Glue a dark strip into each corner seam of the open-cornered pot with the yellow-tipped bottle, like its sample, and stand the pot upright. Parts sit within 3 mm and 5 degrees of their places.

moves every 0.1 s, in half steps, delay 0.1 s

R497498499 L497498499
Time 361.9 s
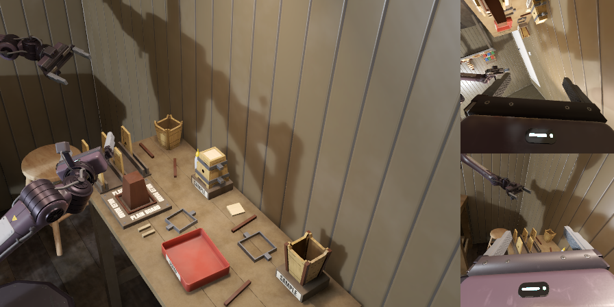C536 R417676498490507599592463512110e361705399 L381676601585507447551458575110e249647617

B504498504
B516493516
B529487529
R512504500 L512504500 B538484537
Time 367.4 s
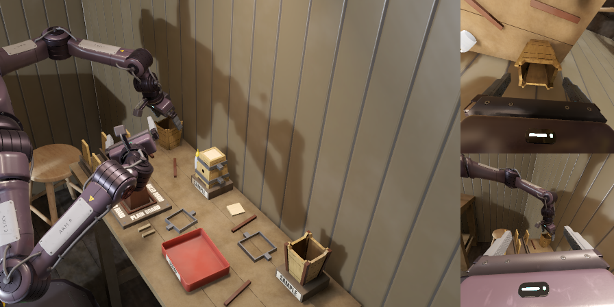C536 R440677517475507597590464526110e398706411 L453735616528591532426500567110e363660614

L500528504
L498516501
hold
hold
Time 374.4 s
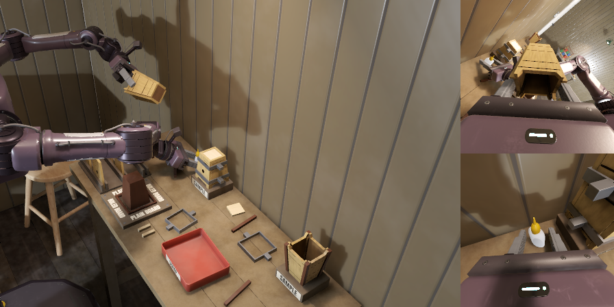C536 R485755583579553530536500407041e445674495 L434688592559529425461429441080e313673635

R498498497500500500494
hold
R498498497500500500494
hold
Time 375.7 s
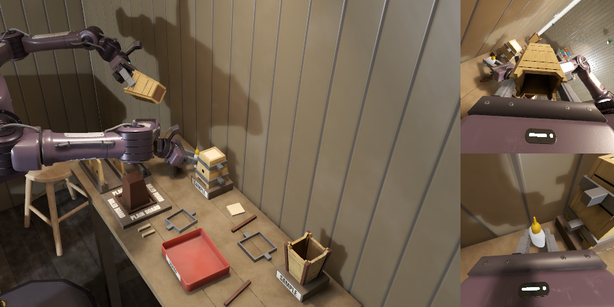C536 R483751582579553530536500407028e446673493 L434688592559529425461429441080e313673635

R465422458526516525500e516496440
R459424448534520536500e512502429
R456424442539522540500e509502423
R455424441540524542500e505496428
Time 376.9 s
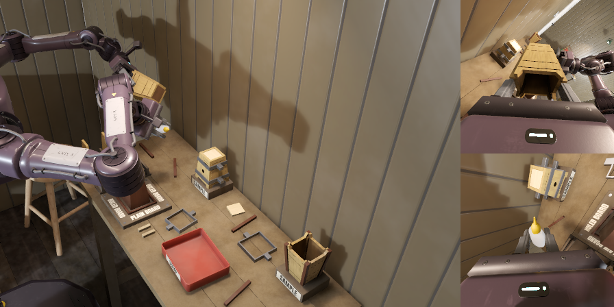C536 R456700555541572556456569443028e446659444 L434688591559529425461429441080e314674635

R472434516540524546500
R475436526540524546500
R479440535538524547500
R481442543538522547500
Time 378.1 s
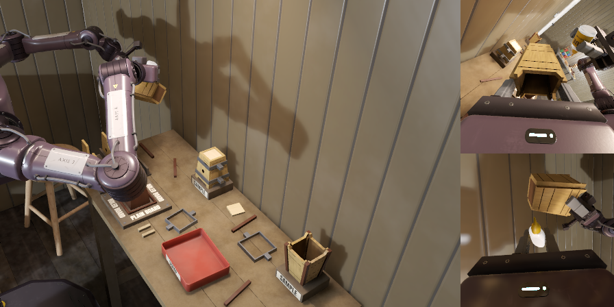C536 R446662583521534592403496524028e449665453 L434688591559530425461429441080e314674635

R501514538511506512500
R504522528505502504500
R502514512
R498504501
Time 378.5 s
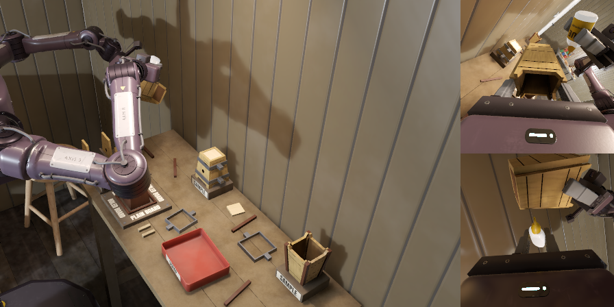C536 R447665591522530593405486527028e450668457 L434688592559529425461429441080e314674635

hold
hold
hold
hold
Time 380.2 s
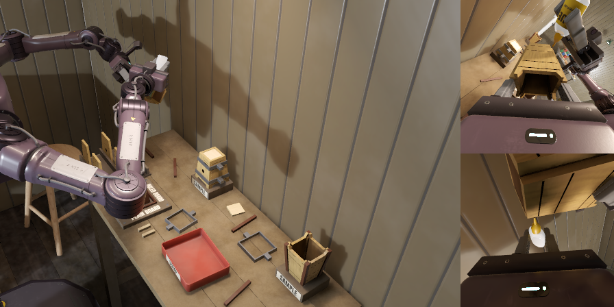C536 R452665595527497596404486526028e447681453 L434688592559529425461429441080e314673635

R479498507
R474494515
R470494520
R465492520
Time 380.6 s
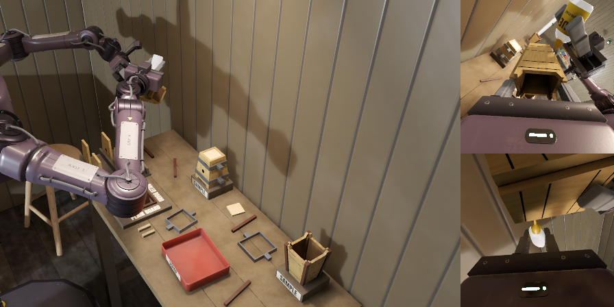C536 R447664598527497596404486526028e447682457 L434688592559530425461429441080e314673635

R466492517
R466492517e504500532
R466492517e504498532
R467494519e503502533
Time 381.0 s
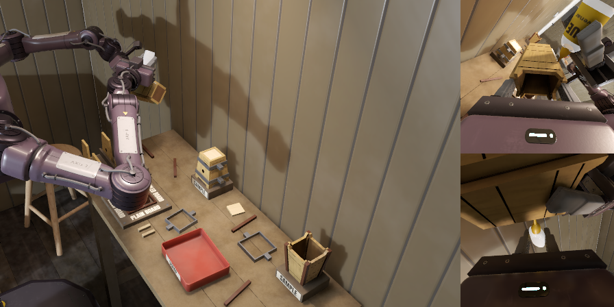C536 R439663603527497596404486526028e448682464 L434688592559530425461429441080e314673635

R469494518e500506532
R471494514e500502528
R478494510
R489492501
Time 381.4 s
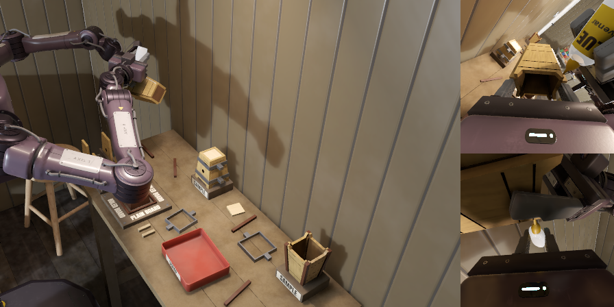C536 R434662607527497596404486526028e448683470 L434688592559529425460429441080e314673635

R501488493
R506484490
R506484490 L498498497502500499500
R505490488498498501500 L498498497509500495500
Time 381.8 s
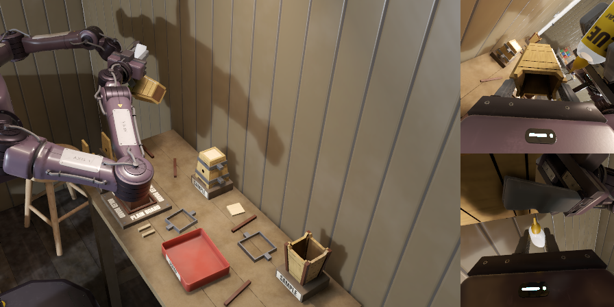C536 R434660606527497596404486526028e448682470 L434688592559529425461429441080e314673635

R507494484494498501500 L499498498516500488500
R511496482492500502500 L500500500528500480500
R512498481492500502500 L500502500538500474500
R514504480489498501500 L501502502547500469500
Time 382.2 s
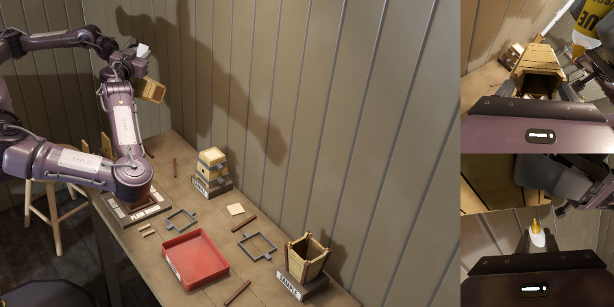C536 R437659603526502597404486526028e449680466 L434689592564536432452449429080e312671635

R517510477486498503500 L501500502554500465500
R518512476485500506500 L501500502555500464500
R517512477484500504500 L501500502554500465500
R516510479486498503500 L502498503553500463500
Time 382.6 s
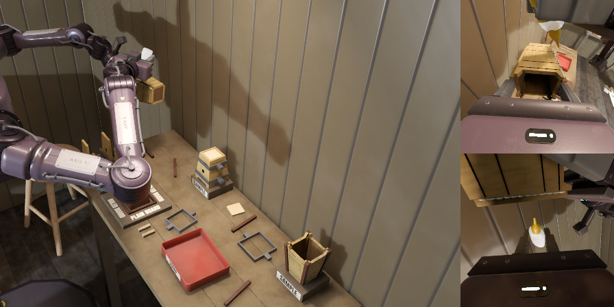C536 R440661599525512596405486527028e449677463 L435689593573542446445490417080e308669635

R514510480486498503500 L502498503554502462500e484492500
R515510478488498502500 L502498503554500462500
R515510478488498502500 L501494502553500463500
R511508482490500503500 L500496500548500468500
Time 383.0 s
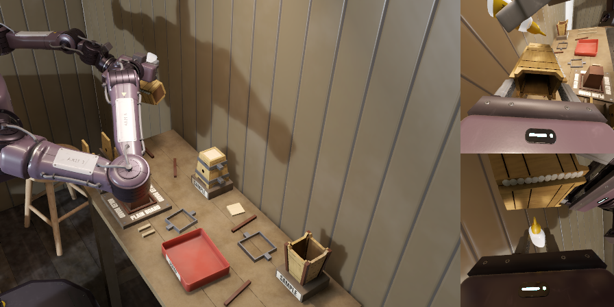C536 R444664594523524594405486526028e449673459 L435689594586538465450545426080e302668635

R508504486492500502500 L501494502543500471500
R507504489494500501500 L501498502531500478500
R506504490494500501500 L500498500520500486500
L498498497509500492500
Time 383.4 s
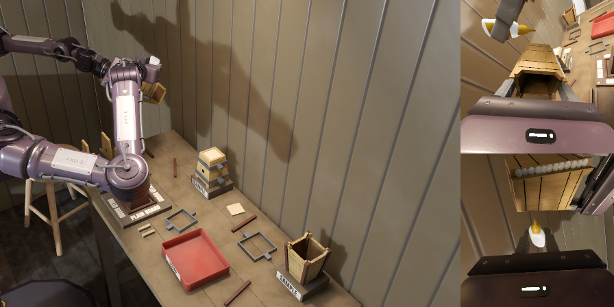C536 R446666592522529593405486527028e449672459 L436689595591531473459568440080e300669634

hold
L497498499502500499500
hold
L499496498
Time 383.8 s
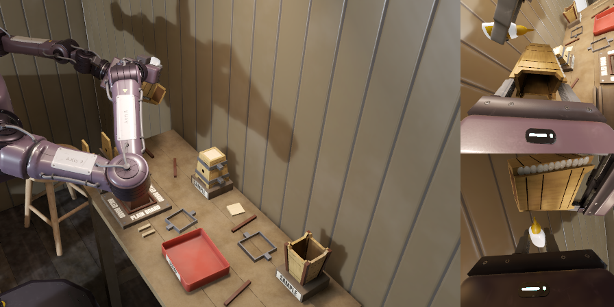C536 R447666592522530593405486527028e449672459 L436689595592530474461571442080e299669634

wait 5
L497498499
hold
hold
hold
R503496501506500499500
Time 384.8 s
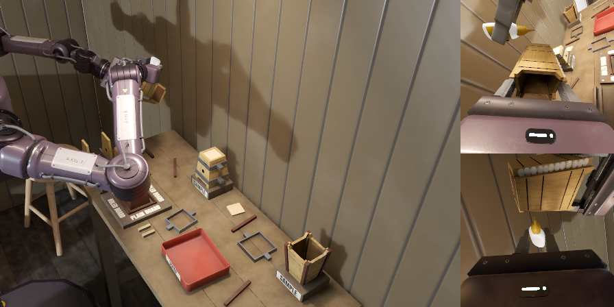C536 R446666592522530593405486527028e449672459 L436689595592530474461571442080e299669634

R507494505514500497500
R513492506522502494500
R517490509528504493500e494530481
R519488510533504493500 Le507498501
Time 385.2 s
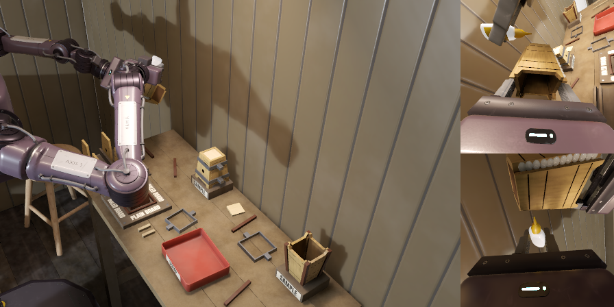C536 R448665593523520595405486526028e449676456 L436689595592530474461571442080e299669634

R518488508530502492500
R512494505524502493500
R504500500517502497500
R497506495509502500500
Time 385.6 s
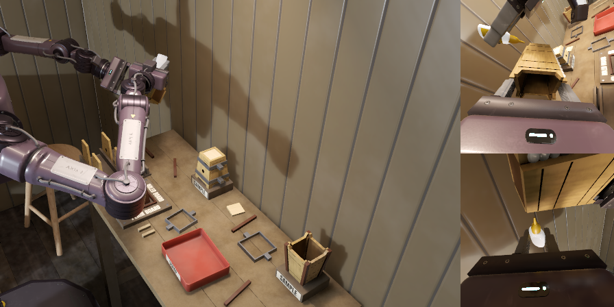C536 R452663595526499597404485525028e447682454 L436688595592530474461571442080e299669634

R491510492
R486506499
R482498508
R474494515
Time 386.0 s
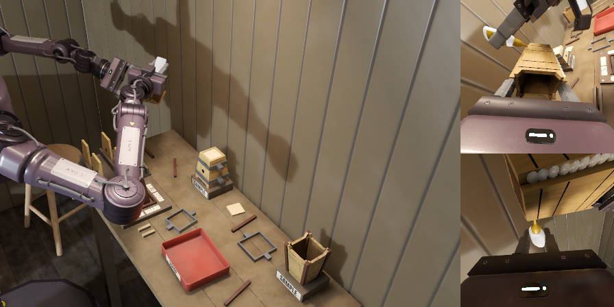C536 R451665595527495596405484526028e446685454 L436688595592530474461571442080e299669634

R467492519
R467492519
R466492517
R466492517
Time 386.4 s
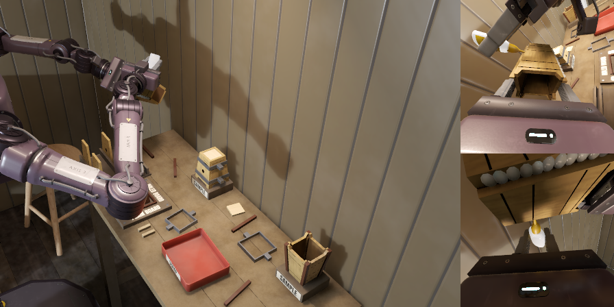C536 R444664600527495596405484526028e447686461 L436689595592530474461571442080e299669634

R467492519
R467494519
R469494518e502498531
R471494514
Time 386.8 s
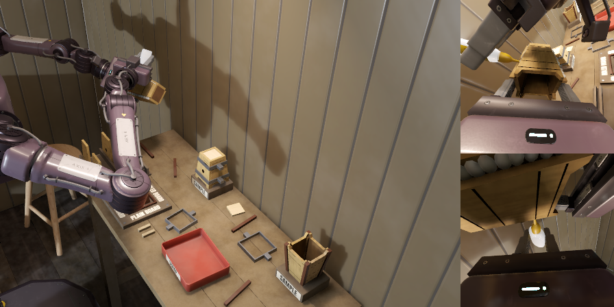C536 R437663604527495596405484526028e447687468 L436689595592530474461571442080e299669634

R478494510
hold
R496498498
hold
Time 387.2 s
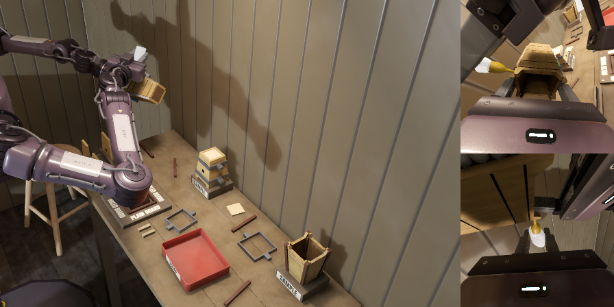C536 R433662607527495596405485526028e447687470 L436689595592530474461571442080e299669634

hold
R503484489499500498500 L498498497491500505500
R508472482498500497500 L498498497482500513500
R506478471490498487500 L499500494471500519500
R505496460481494479500 L498502492464502525500
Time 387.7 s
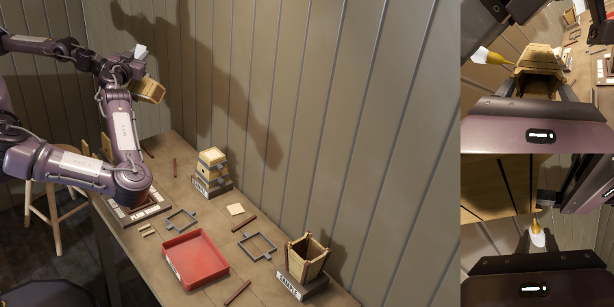C536 R435659604526496596404488526028e448684467 L436689595590533471456563435080e300668635

R503508445472494467500 L496500493455502530500
R502518435464492456500e506446439 L496498493448500534500
R502520427459490452500 L495498491446500535500
R505522424458492450500 L495498491448500534500
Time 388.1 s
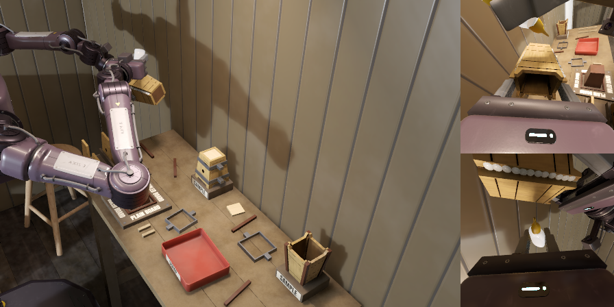C536 R435661592522512597404520519028e449674454 L435689594581540457445524420080e305668635

R505522424457492449500 L496498493452500532500
R506522425455490450500 L496498493459500528500e524498502
R507524427455490450500 L497496495469500522500
R507524427457490449500 L496496498480500514500
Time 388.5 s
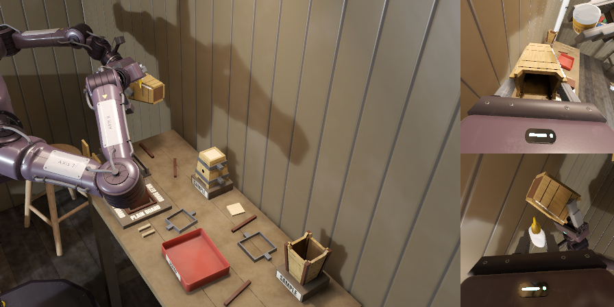C536 R437667575524534591419559500028e447664445 L435689593571541443445482419080e309668635

R510528432457490449500e492468482 L496498498490500506500
R515534441456490451500e496468493
R518542451456490451500
R526548460456488451500
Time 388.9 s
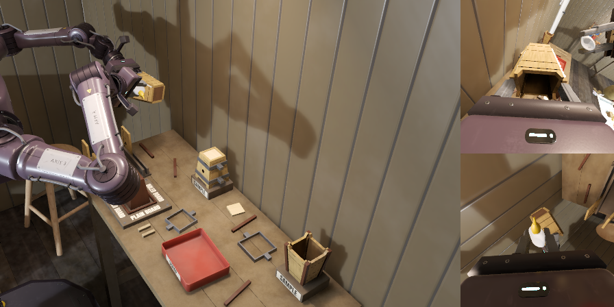C536 R440673563533549581444579475028e446659442 L434689592569540440446474420080e309669635

R530556471454488452500e508484526
R535562480454488452500e507470533
R540572493455488454500e507466537
R545578506455486457500e513484555
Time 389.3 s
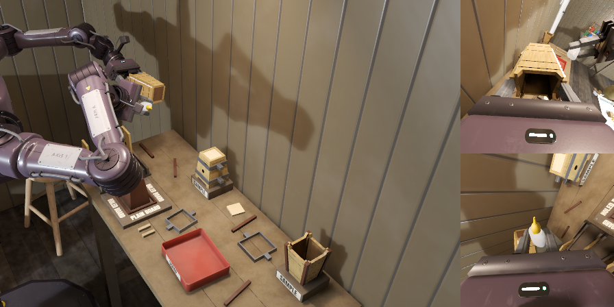C536 R447685556547560565478579443028e446654446 L435689592569540440446474420080e309669635

R549582518457486460500e517508566
R551586529461488465500e517516573
R550586536465490467500
R546584540467490470500
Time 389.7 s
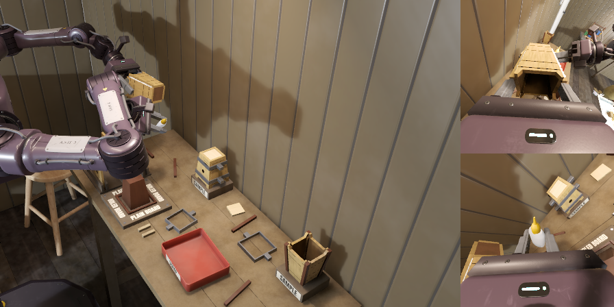C536 R460706561561562549510555417028e450655463 L434689593569540440446474420080e309669635

R545584543467490475500
R548582544469490474500
R548582544469490474500e495522576
R546580545469490474500e489518582
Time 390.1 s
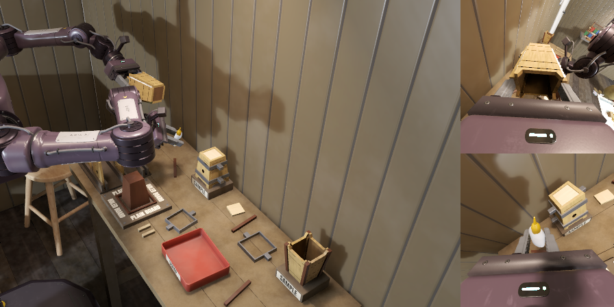C536 R470723570570560539524532408028e450659475 L434689593569540440446474420080e309669635

R543576542473490476500
R537568536477492481500
R528556525483494487500
R518546515492496493500
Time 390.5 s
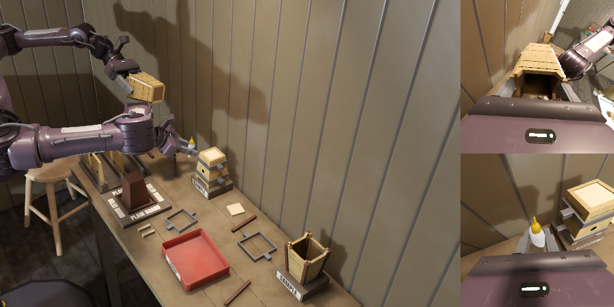C536 R481741580578554531535503406028e446665494 L434689593569540440446474420080e309668635

R511542507496498498500
R508542502
R505538501
R505534501
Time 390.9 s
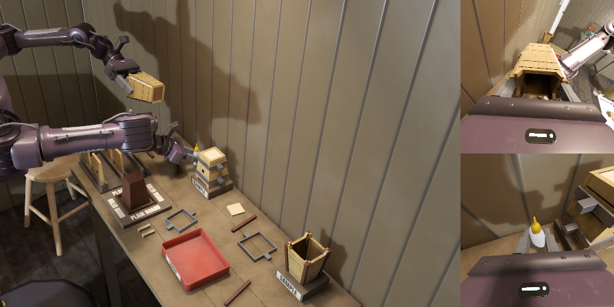C536 R484750582579553530536499407028e445668497 L434689593569540440446474420080e309668635

R503518501
R499504498502500499530
R498498497
hold
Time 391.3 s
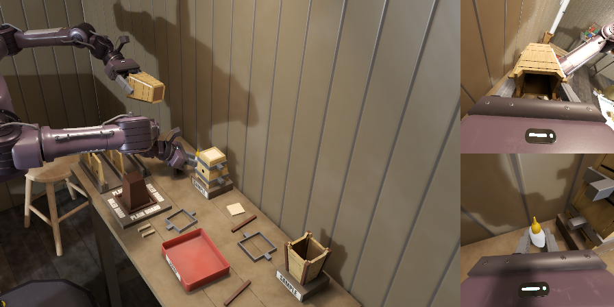C536 R485754582579553530536500407028e444670499 L434689593569540440446474420080e309668635

hold
hold
hold
hold
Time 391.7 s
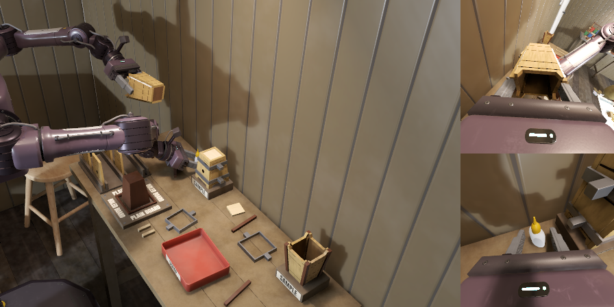C536 R484755582579552530536500407058e444670499 L434689593569540440446474420080e309668635

hold
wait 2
R489488493 L493496504
R475476489 L486492512
R461462483499500503500 L477490520
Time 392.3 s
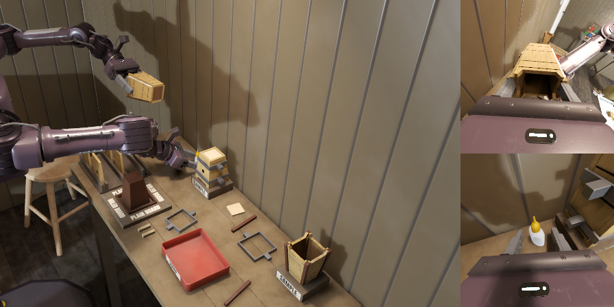C536 R482752581579553531536500407058e445669497 L433688594569540440446474420080e307668635

R449456479498500508540e509490483 L473488525
R443462477496504521540e508496486 L469486531
R439470477495506535540e504500484 L465484536
R438478476493506543540e503498485 L461484541
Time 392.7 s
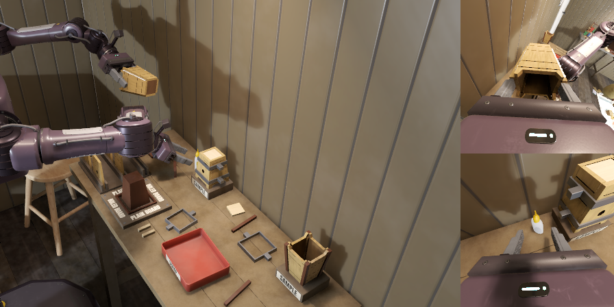C536 R470744577571565528534503406058e447668493 L426686602569540440446474420080e301667635

R439482477491508544540e502482499 L459484542
R444488486491512537540e494472522 L461484541
R453494499491514528530e486470540 L464484537
R468500504491514517500e483480547 L469486534
